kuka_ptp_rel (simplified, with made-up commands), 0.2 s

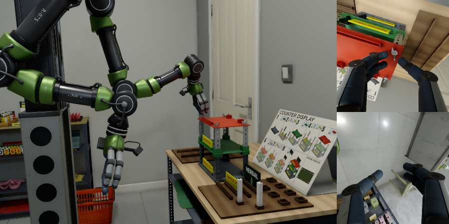R joints 4 -51 129 -1 -96 80, 81 -314 178, -18 -64 -75, 28 -76 58, 42, tips 0 -30 145, 12 29 146, -12 29 147. L joints 2 6 108 -32 -103 -90, 533 274 275, 25 -14 -96, -13 98 -17, 20, tips 0 19 145, 12 -18 147, -12 -18 146. Torso joints 820. Base. Camera 104 -1070 474, 19 97 -14, 98 -20 -3

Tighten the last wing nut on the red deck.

L: PTP_REL {A1 -0.06, A2 -0.16, A3 -0.28, A4 0.04, A5 0.34, A6 0.28}
L: GRIP(20.2)
